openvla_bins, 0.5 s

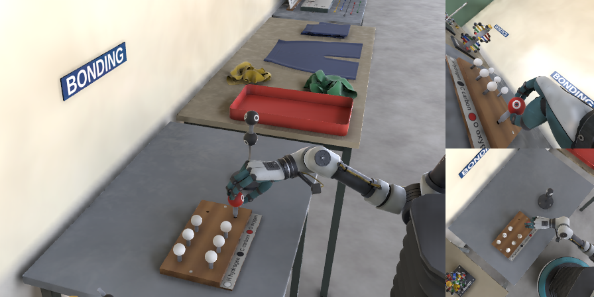R 41 130 1305, -70 67 24, -62 -41 -67, 35, tips 15 20 124, 24 70 125, 7 71 125, -10 42 57, -22 42 52. Base. Camera 823, 2 -88 -48

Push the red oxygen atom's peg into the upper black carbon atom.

134 74 128 96 146 104 55 128 128 128 128 128 128 128 128 128 128 128 128 128 128 128 128 128 128
